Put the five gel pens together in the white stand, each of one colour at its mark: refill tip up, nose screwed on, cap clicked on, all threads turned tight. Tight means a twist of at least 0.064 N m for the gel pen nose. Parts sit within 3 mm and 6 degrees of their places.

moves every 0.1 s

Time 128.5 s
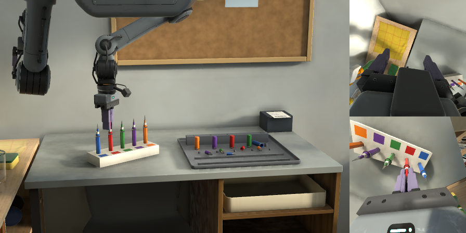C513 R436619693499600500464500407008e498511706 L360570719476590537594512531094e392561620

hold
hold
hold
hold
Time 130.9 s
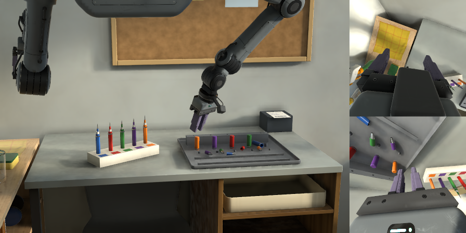C513 R518625705472592528430500429021e592506681 L360570719476590537594512531094e392561620

R525525506506508506500
R515523505505507505500
R507519502504505503500
R502513501503503502500
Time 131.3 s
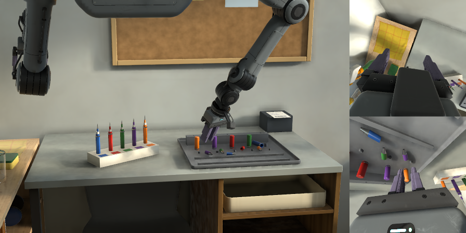C513 R526635707469588537423500436021e593511676 L360570719476590537594512531094e392561620

R500506500
R500502500
hold
hold
R500500500
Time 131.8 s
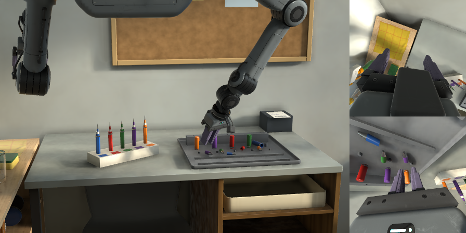C513 R526636707469587539422500437021e592513676 L360570719476590537594512531094e392561620

hold
hold
R501506500
R501512500
R500516499
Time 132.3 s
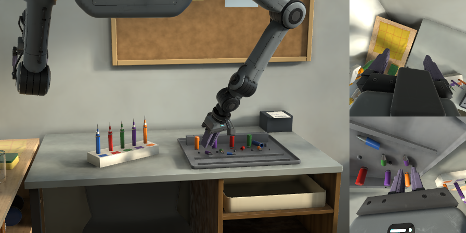C513 R527640707469587539423500437021e591515676 L360570719476590537594512531094e392561620

R500517500
R500515500
R500511500
R500507500
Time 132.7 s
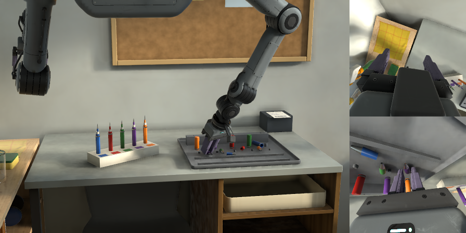C513 R527645707469587539422500437021e588519677 L360570719476590537594512531094e392561620

R500504500
Re498500502
hold
hold
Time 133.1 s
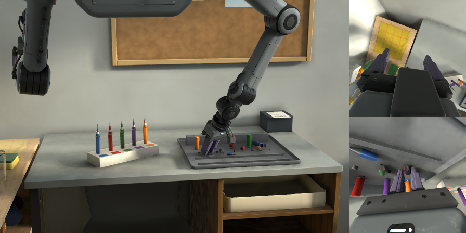C513 R527646707469587539422500437021e587520677 L360570719476590537594512531094e392561620

R500500500500500500479
hold
hold
hold
hold
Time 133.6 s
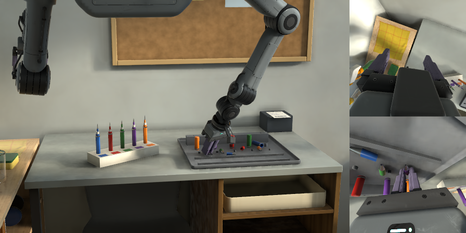C513 R527646707469587539422500437012e587520677 L360570719476590537594512531094e392561620

hold
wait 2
R500492500500500500504
R499484500501498500500
R490481499504491498500
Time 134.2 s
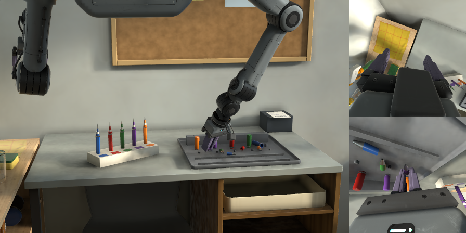C513 R526642707468586539424501435012e589517677 L360570719476590537594512531094e392561620

R478481498508482496500e503495500
R469482497513471493500e499499503
R466483497518463490500e497502503
R465483498521461489500e495504503
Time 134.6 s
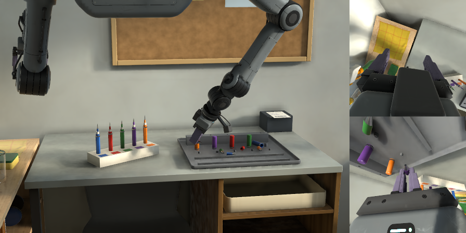C513 R513634706460582541463526411012e589517678 L360570719476590537594512531094e392561620

R465484497522461489500e494506502
R464485497524462489500e493507503
R464485496525463488500e491507505
R465484496527463488500e491508504
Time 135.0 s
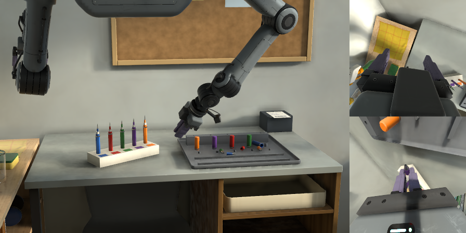C513 R497627705449575543521559422012e585519680 L360570719476590537594512531094e392561620

R465484497528464488500e489508506
R465484496529466487500e488510505
R465484497530467486500e487511504
R465485497531468486500e486511506
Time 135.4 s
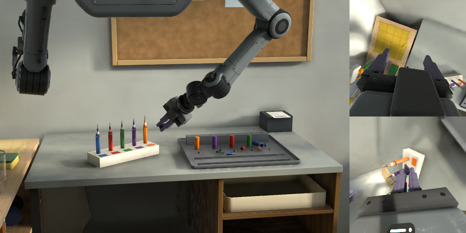C513 R484621703441567545559574468012e580523682 L360570719476590537594512531094e392561620

R465484497532470486500e485513504
R465484497533471485500e483512505
R466484496534472485500e482512504
R466484497536473484500e481513503
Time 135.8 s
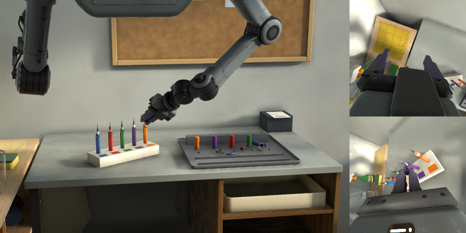C513 R466613702433556548574553541012e573528684 L360570719476590537594512531094e392561620

R467485497536475484500
R471487497532479485500e480512504
R476489498528483487500e485512500
R483494498521487490500e488509500
